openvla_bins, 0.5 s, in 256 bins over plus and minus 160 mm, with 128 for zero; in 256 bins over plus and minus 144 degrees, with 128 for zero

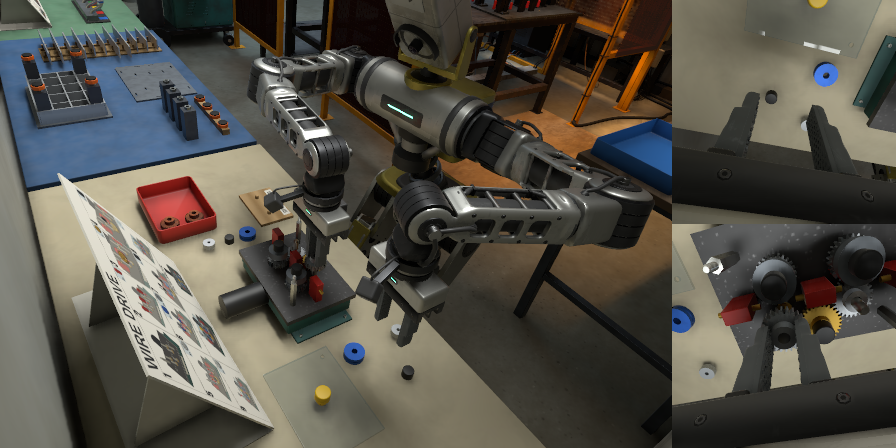R -37 56 859, -10 78 62, -54 -57 62, 21. L 84 148 689, -10 78 62, -54 -57 62, 44. Base. Camera 1517, 10 -78 -62

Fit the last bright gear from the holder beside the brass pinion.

127 135 134 128 128 128 0 128 128 128 128 128 128 102 128 128 128
